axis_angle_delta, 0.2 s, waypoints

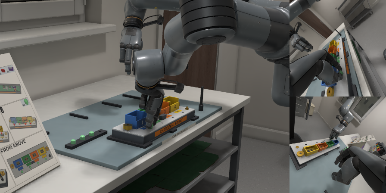R 620 -50 158, 1 1 -100, -35 94 1, 26, tips 17 26 123, 25 68 125, 6 68 124, -13 40 67. L 443 158 66, 16 -5 -98, -27 96 -10, 0, tips 16 -34 123, 24 -57 125, 6 -45 63, -14 -42 57. Base. Camera -139 1297 476, 45 -85 -26, -88 -48 4

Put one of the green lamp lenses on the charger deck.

right position: 0.0 0.1 0.0; rotation: 0.72 0.70 -0.01 0.4; gripper: 2.6; thumb: 0.0 0.0 0.0; index: 0.0 0.0 0.0; middle: 0.0 0.1 0.0; ring: 0.0 0.0 0.0
left position: 0.0 0.0 -0.7; rotation: 0.06 -0.45 -0.89 0.4; gripper: 0.0; thumb: 0.3 -1.1 -0.3; index: -0.1 1.2 -0.5; middle: 0.0 0.1 0.1; ring: 0.0 0.1 0.1
base: 0.0 0.0 0.0
